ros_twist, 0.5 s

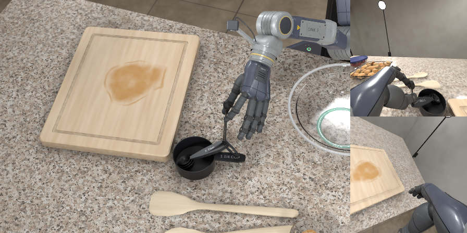R 592 2 256, 0 0 -100, 100 0 0, 96, tips 15 -12 123, 21 106 124, 4 106 125, -13 107 122, -28 104 102. L 594 532 147, 65 6 -76, -25 -93 -28, 50, tips 21 -37 125, 21 -65 127, 4 -139 114, -15 -134 108, -36 -120 89. Camera 905 1315 1264, -14 -59 -80, -93 36 -11

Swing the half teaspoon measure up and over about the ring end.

right_twist: {linear: {x: 0.000, y: 0.000, z: 0.000}, angular: {x: 0.00, y: 0.00, z: 0.00}}
right_gripper: {position: 0.096}
right_thumb: {thumb_x: 0.000, thumb_y: 0.000, thumb_z: 0.000}
right_index: {index_x: 0.000, index_y: 0.000, index_z: 0.000}
right_middle: {middle_x: 0.000, middle_y: 0.000, middle_z: 0.000}
right_ring: {ring_x: 0.000, ring_y: 0.000, ring_z: 0.000}
right_little: {little_x: 0.000, little_y: 0.000, little_z: 0.000}
left_twist: {linear: {x: -0.013, y: 0.007, z: -0.001}, angular: {x: -0.06, y: -0.22, z: -0.07}}
left_gripper: {position: 0.035}
left_thumb: {thumb_x: 0.000, thumb_y: 0.000, thumb_z: 0.000}
left_index: {index_x: 0.000, index_y: 0.000, index_z: 0.000}
left_middle: {middle_x: 0.000, middle_y: 0.000, middle_z: 0.000}
left_ring: {ring_x: 0.000, ring_y: 0.000, ring_z: 0.000}
left_little: {little_x: 0.000, little_y: 0.000, little_z: 0.000}
